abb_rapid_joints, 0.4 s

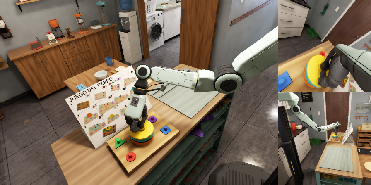R joints -11 35 65 35 -89 -71, 671 241 1011, 1 0 -100, 9 100 0, 20, tips 22 29 129, 23 84 130, 8 52 90, -13 48 80. Torso joints 809. Base. Camera 388 665 1590, 42 -69 -59, -89 -43 -13
MoveAbsJ [-11.2,35.5,65.2,35.1,-88.7,-71.0], vmax, fine, tool0;
g_MoveTo 19.8;
Set_thumb [22.3,29.1,128.9];
Set_index [22.5,84.1,130.2];
Set_middle [8.2,52.0,89.6];
Set_ring [-13.3,48.5,79.6];
Set_torso [809.1];
Set_base [0.0,0.0,0.0];

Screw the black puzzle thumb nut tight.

MoveAbsJ [-11.0,41.0,55.1,37.2,-93.2,-84.2], vmax, fine, tool0;
g_MoveTo 16.1;
Set_thumb [22.3,31.4,128.4];
Set_index [22.8,79.3,129.1];
Set_middle [8.2,52.5,89.1];
Set_ring [-13.3,48.5,78.6];
